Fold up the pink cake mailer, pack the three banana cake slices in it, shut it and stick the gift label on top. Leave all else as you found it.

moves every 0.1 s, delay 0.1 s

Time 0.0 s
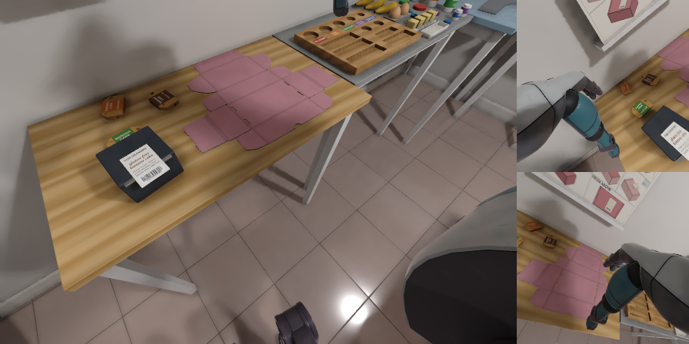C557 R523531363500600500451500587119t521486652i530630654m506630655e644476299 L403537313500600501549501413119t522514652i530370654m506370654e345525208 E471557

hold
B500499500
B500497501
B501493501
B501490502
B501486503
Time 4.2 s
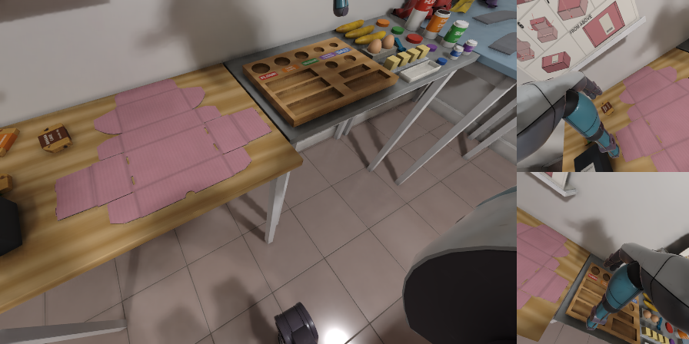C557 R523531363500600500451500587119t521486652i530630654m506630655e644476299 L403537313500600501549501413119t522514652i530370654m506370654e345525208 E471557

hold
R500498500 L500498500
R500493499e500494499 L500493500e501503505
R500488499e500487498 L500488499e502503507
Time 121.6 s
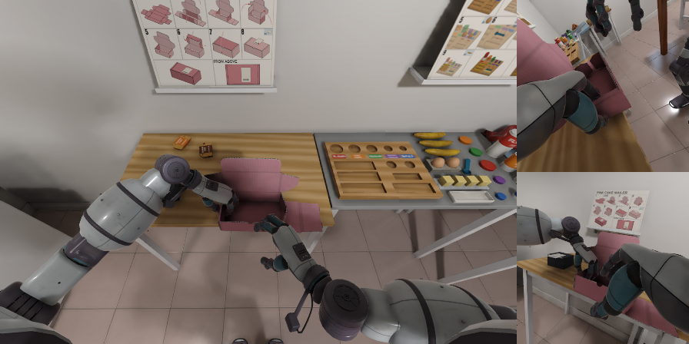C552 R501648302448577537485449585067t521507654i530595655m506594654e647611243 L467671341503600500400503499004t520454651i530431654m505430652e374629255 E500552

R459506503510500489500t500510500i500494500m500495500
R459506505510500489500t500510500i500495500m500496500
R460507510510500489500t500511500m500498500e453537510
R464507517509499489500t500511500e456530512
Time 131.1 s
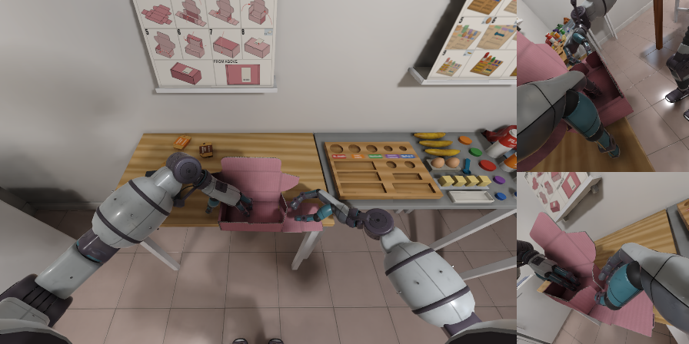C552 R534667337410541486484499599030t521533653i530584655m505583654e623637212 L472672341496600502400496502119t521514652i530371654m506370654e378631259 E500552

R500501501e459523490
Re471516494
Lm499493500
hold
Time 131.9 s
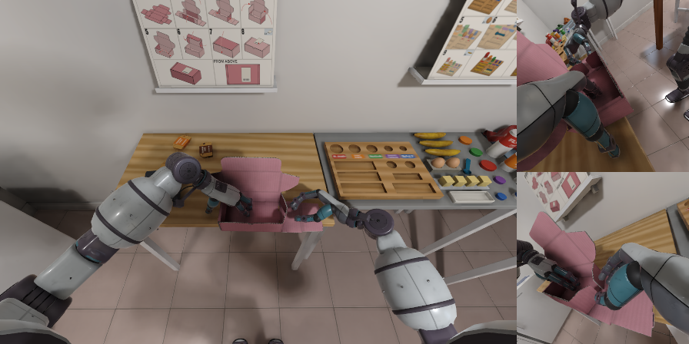C552 R534667337410541486484500599030t521533653i530584655m505583654e607645207 L472672341496600502400496502119t521514652i530371654m506370654e378631259 E500552

R475503500499497500500 Lm498492500
R464503500500497500500
R461502499 L501509500498500505500
R466501495500497500500
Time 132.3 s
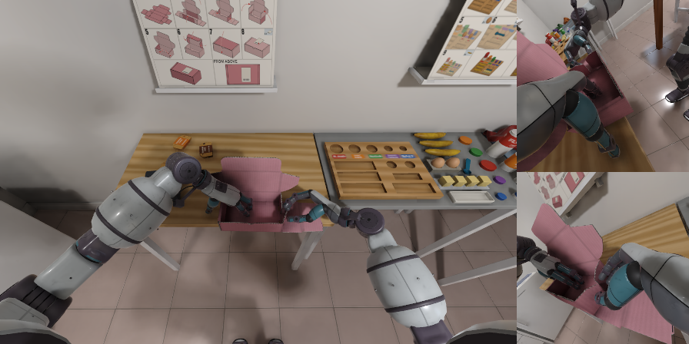C552 R526668337410541483482500598030t521533653i530583655m505583654e604647209 L472672341496600502400496502119t521514652i530371654m506370654e378631259 E500552

R474501492500495500500
R485501494500495500500
R493501497m500501501
R496500501500505499500m501502501
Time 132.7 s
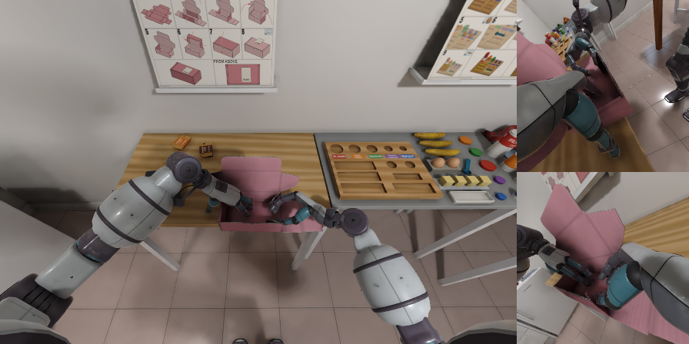C552 R515668334411541479477500597028t521534653i530583655m505582654e601649211 L472672341496600501400496502119t521514652i530371654m506371655e378631260 E500552

R496500504500513497500t501498501e485503479
R496500505500518496500e477505472 Lm498490499
R496500506500519495500e469506470
R497501506500520495500m500502500e460508469
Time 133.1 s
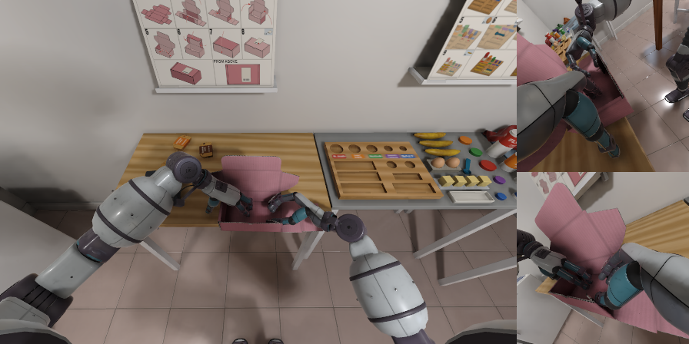C552 R514668335411544492491500600029t521533654i530583655m506582654e597650205 L472672341496600501400496502119t521514652i530371654m506370655e378631260 E500552

R497499507500520494500e447509469 Lm499491499
R496500506499521494500e445508472
R496499507499521494500m500502501e449505477
R496501507499520494500t500499500e450503480
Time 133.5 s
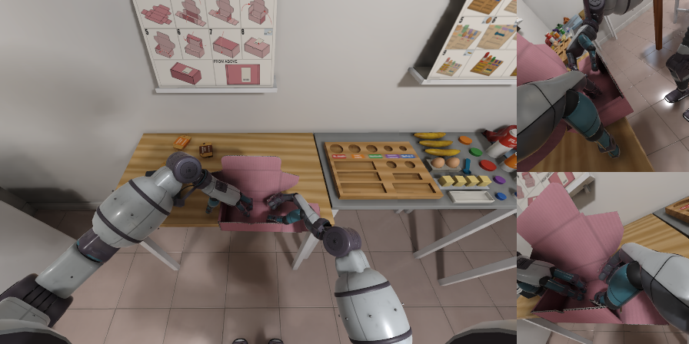C552 R512668339415550515518501598030t521533654i530583655m506583654e578653193 L472672341496600501400496502119t521514652i530371654m505368654e378631260 E500552

R495500508499520494500t500498499e444502483 Lm499493500
R496500506499515495500m499502500e454500488 Lm499494500
R498501503499508497500e476499493
R505501499500498500500t500499500 Lm500494501
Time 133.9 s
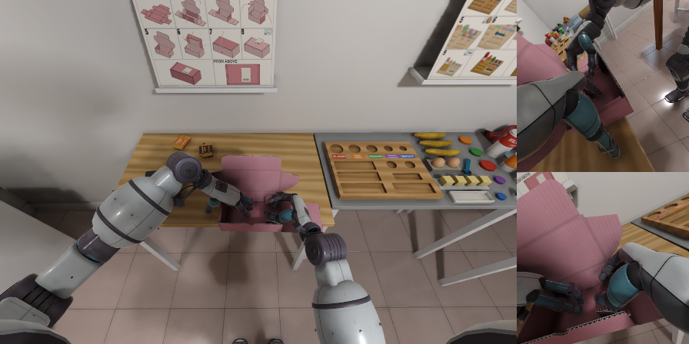C552 R511667342425557534542500591030t521532653i530583655m506583655e560654187 L472672341496600501400496502119t521514652i530371654m505368654e378631260 E500552

R513502495501490502500t500498500e549497506 Lm500495501
R522502493502484502500t500502500i500498500m500499500e565494510 Lm500496501
R527501492502482501500t500506499i500496499m501497499e570490513
R532496494502482498500t500508499i500495499m501496499e576484517 Lm499496500
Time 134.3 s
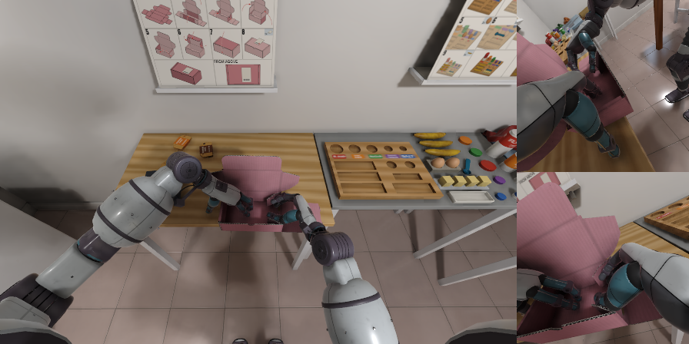C552 R515668339421556526532500595031t522532653i530582655m505585655e574653189 L472672341496600501400496502119t521514652i530371654m506368655e378631259 E500552

R540494496502483494500i500497499e582477521
R536494498502486493500t500501500i500501500m500499500e568477519
R521498499t499494501i500505501m500502501e538486511
R506499500 Lm499496501
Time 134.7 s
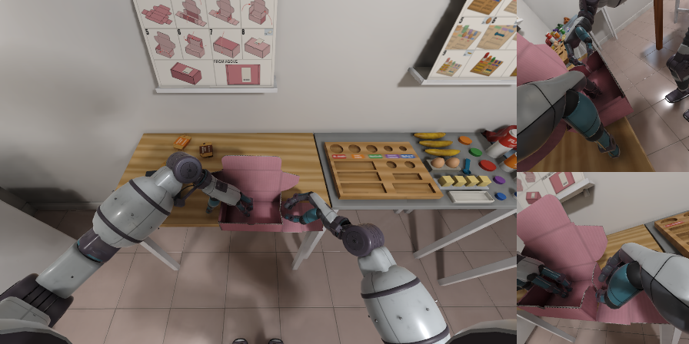C552 R528666336421561510510496599020t522539652i530578653m506581654e603645196 L472672341496600501400496502119t521514652i530371654m506369654e378631260 E500552

Lm499496501
hold
hold
R501502501500500500500
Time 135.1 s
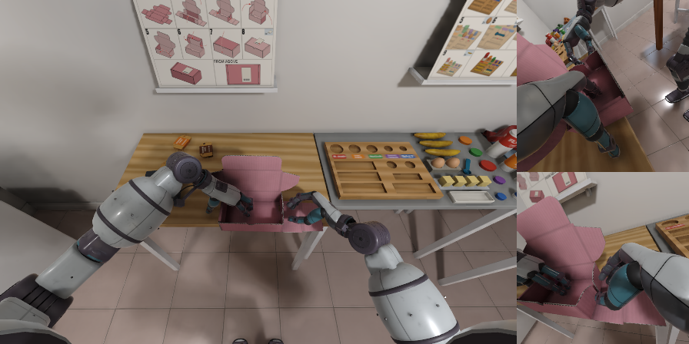C552 R530666336421561509508496600029t521533653i530583654m506583655e606644197 L472672341496600501400496502119t521514652i530371654m505368655e379631260 E500552

R501502500 Lm500497500
Lm500497500
hold
R500501501
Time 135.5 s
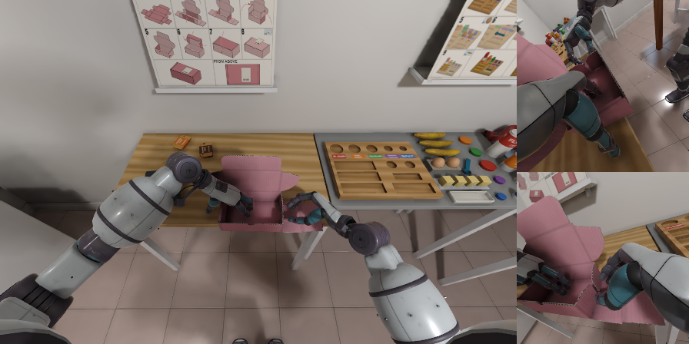C552 R530666336421561509508496600030t521533653i530583654m506583655e606644196 L472672341496600501400496502119t521514652i530371654m506369654e378631259 E500552

hold
R502501501501499499500 Lm499498501
R510498499505496498500
R517496497509493496500 Lm499499501
R520495496512491495500
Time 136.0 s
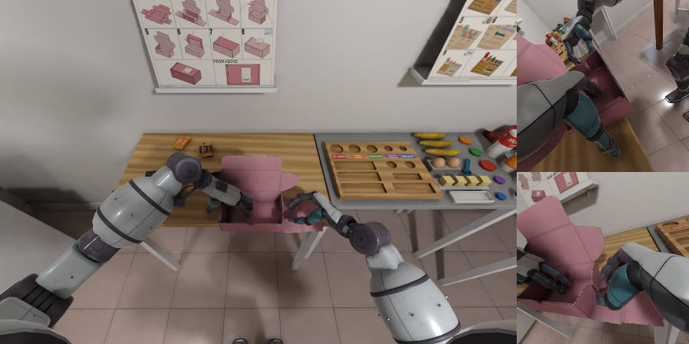C552 R531666336422562509505493600030t521533653i530583654m506583655e609642197 L472672341496600501400496502119t521514652i530371654m506368654e379631259 E500552

R518495496514489495500 Lm500499501
R516495497514489495500
R515495497514489495500
R515496496514489495500 Lm500499501
